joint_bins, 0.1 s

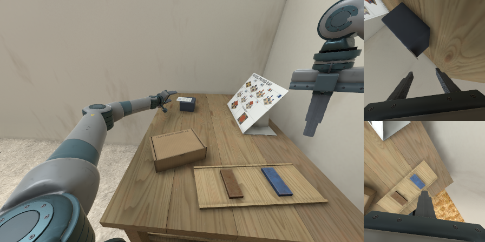R joints 125 17 -100 83 121 -103 78, 593 -74 248, -5 -16 -99, -23 -96 17, 0. L joints 85 58 -96 56 -5 -4 -25, 919 669 92, 98 11 -17, -20 53 -82, 76. Torso joints 535. Base. Head 34 31. Camera 143 63 465, 71 47 -52, 55 -83 0

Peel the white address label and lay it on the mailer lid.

128 128 128 128 128 128 128 3 129 127 127 129 129 125 127 151 128 128 128 128 128 128
